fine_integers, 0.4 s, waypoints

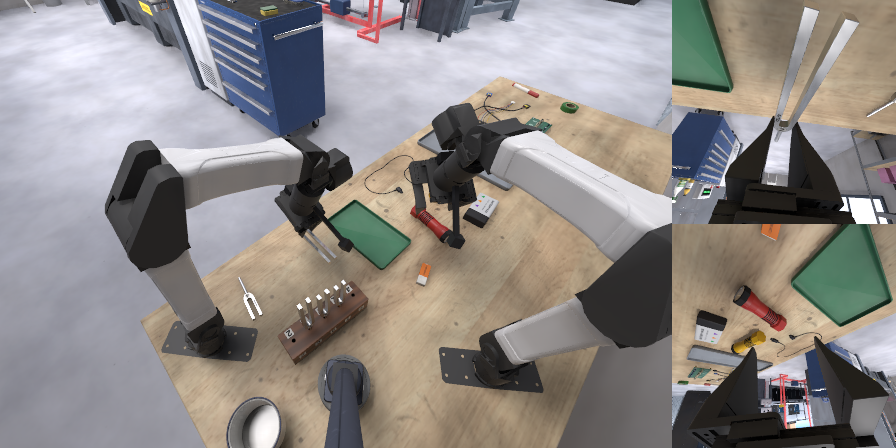R 357 -181 976, 47 7 -88, -21 98 -4, 75. L 311 119 911, 29 31 -91, -72 70 1, 24. Camera -85 7 1459, 61 6 -79, 9 -100 0
35709,-18108,97559,-2892,26362,200,7500,31070,11923,91061,-10656,25173,2431,2393

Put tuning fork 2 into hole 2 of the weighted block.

35713,-18106,97563,-2886,26343,202,7500,27709,13148,94157,-10872,27036,1838,1393
